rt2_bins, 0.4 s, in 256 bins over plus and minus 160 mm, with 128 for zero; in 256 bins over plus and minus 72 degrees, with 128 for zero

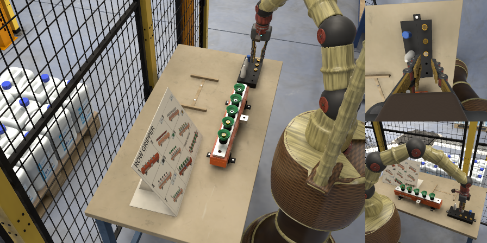R 550 -414 938, 1 1 -100, -94 -33 -1, 27. Base. Camera -142 1054 2136, 44 -54 -72, -79 -61 -2

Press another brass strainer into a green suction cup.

0 129 124 109 128 128 128 204 128 128 128
